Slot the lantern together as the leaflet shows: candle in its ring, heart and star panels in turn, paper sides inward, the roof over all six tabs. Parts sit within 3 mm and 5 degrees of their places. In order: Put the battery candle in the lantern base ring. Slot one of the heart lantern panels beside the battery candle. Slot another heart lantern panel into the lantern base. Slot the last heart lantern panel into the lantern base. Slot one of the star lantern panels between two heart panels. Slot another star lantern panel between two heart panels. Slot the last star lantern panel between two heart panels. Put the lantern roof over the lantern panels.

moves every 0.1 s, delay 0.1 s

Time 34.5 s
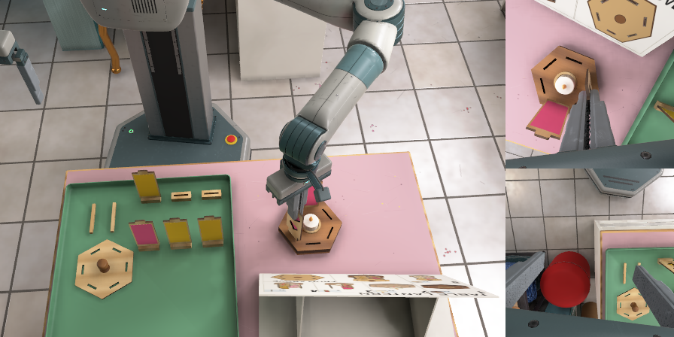C556 R363725454500600500599500489128e287670489 L516769407500600500417500444003e558695481

L500502501
L499504501
L499505501
L499505502
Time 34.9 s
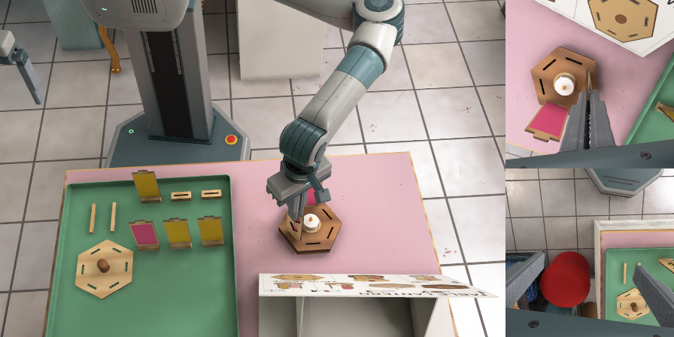C556 R363725454500600500599500489128e287670489 L516770407500600500417500444003e558696481

L499505502
L499504502500499501500
hold
hold
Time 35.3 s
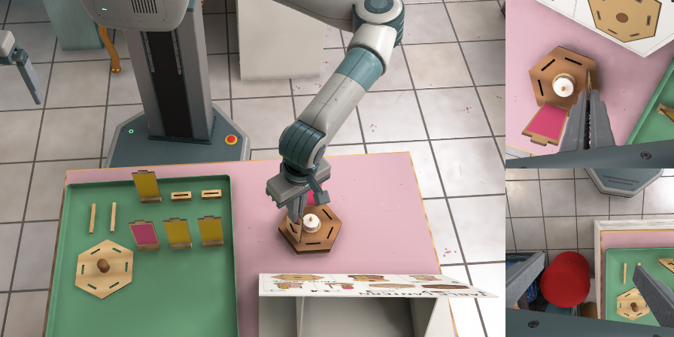C556 R363725454500600500599500489128e287670489 L517772407500600500418500443003e558697481

L499499501
L499499501
hold
L499499501500500500519
hold
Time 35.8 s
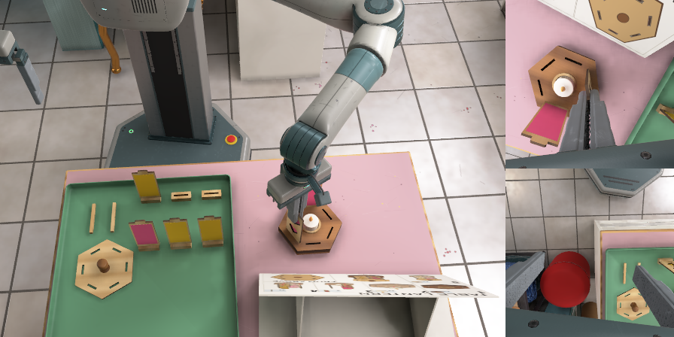C556 R363725454500600500599500489128e287670489 L517772407500600500418500443018e558697481

hold
hold
L499495501
L499488501
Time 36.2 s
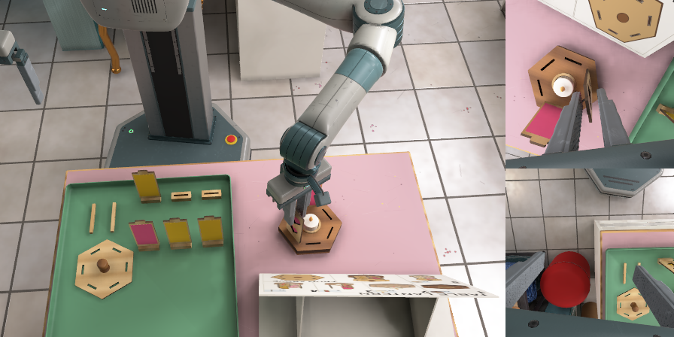C556 R363725454500600500599500489128e287670489 L516772407500600500418500443022e558697481

L499479501
L499473502
L494472502500499500500e496487498
L485475502500497500500
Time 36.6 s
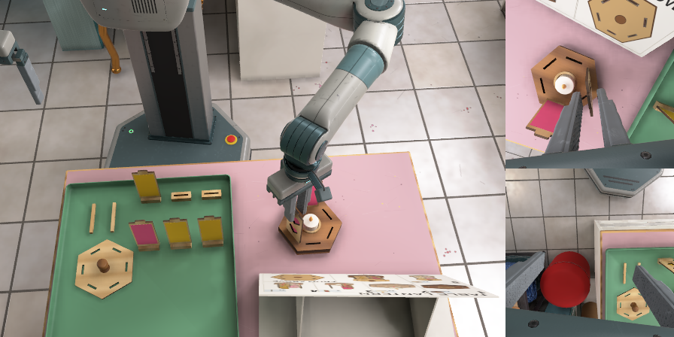C556 R363725454500600500599500489128e287670489 L516766407500600500418500443022e558694482

L471477502500494500500
L457477502500490500500
L444476502500484500500
L435476502500478499500
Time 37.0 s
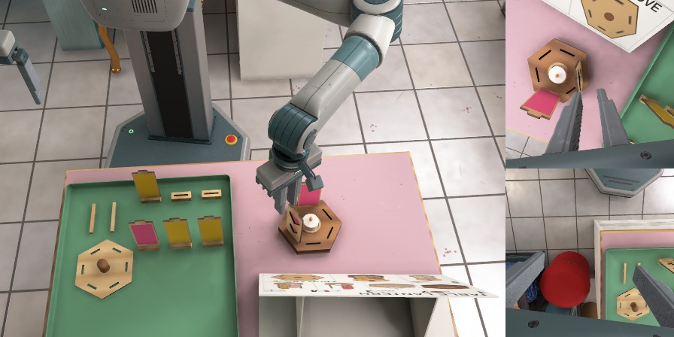C556 R363725454500600500599500489128e287670489 L506758407499600500423499437022e553689477

L428480501500473499500e461480468
L424485500501468500500e455480466
L423492498500465501500e451483465
L424500496500463501500e448489465
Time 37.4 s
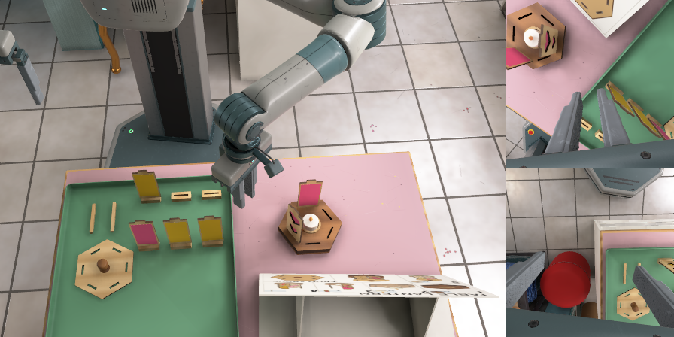C556 R363725454500600500599500489128e287670489 L482752407500600500447500415022e540682467

L424506494500464500500e445492466
L425512494500467500500e442497467
L428515493500472500500e440500469
L434516493499478501500
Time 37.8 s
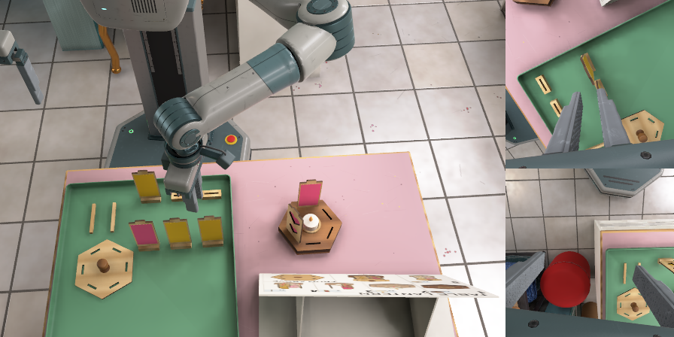C556 R363725454500600500599500489128e287670489 L456754404501600500486500401022e521680455

L443515493499484501500
L453514495499489501500
L464512497500493501500
L474509498
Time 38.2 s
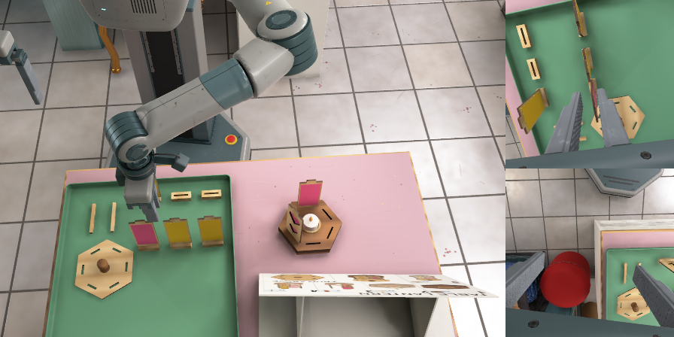C556 R362725454500600500599500489128e287670489 L437760402501600500505500400022e506682449

L484505499
hold
hold
hold
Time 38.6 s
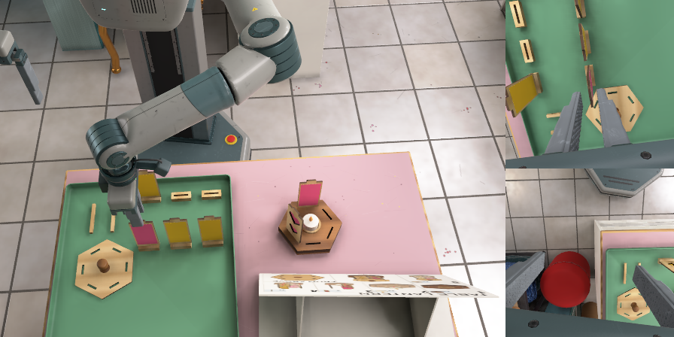C556 R362725454500600500599500489128e287670489 L431762401500600500507500400022e502683448

hold
hold
hold
L502500501
hold
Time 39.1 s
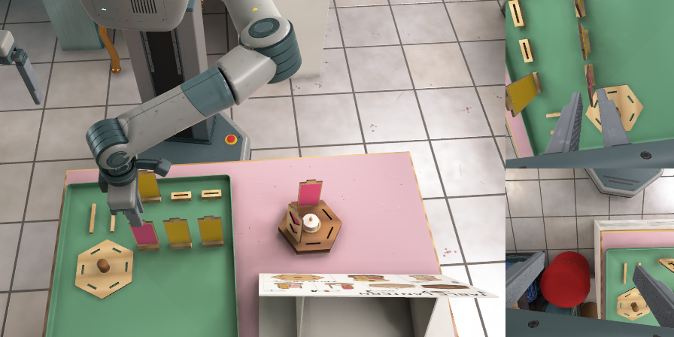C556 R362725454500600500599500489128e286670489 L431762401500600500507500400022e502683448

hold
hold
hold
L501505501
L502513501
